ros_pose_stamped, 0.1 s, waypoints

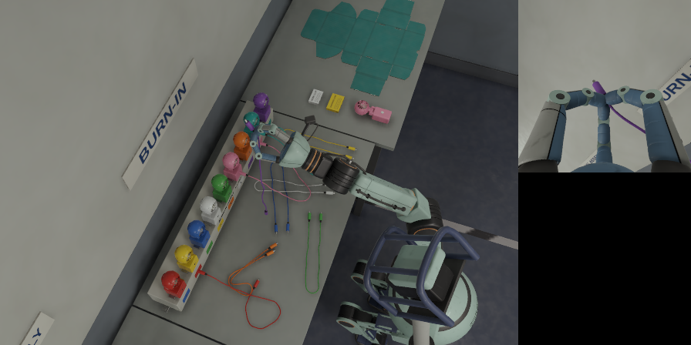R 550 77 768, 95 0 31, 31 -1 -95, 1, tips 0 -6 130, 8 4 132, -9 4 132. Base. Camera 211 709 1868, 22 -42 -88, -92 -40 -4
pose: {position: {x: 0.5498, y: 0.0769, z: 0.7681}, orientation: {x: -0.417, y: 0.414, z: -0.574, w: 0.571}}
gripper: {position: 0.0006}
thumb: {thumb_x: 0.0000, thumb_y: -0.0058, thumb_z: 0.1304}
index: {index_x: 0.0084, index_y: 0.0041, index_z: 0.1323}
middle: {middle_x: -0.0090, middle_y: 0.0037, middle_z: 0.1325}
base: {forward: 0.0000, left: 0.0000, turn_left: 0.000}

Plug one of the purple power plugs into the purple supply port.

pose: {position: {x: 0.5495, y: 0.0778, z: 0.7669}, orientation: {x: -0.417, y: 0.414, z: -0.574, w: 0.571}}
gripper: {position: 0.0000}
thumb: {thumb_x: 0.0000, thumb_y: -0.0004, thumb_z: 0.1268}
index: {index_x: -0.0038, index_y: -0.0022, index_z: 0.1225}
middle: {middle_x: 0.0025, middle_y: -0.0015, middle_z: 0.1237}
base: {forward: 0.0003, left: 0.0000, turn_left: 0.001}
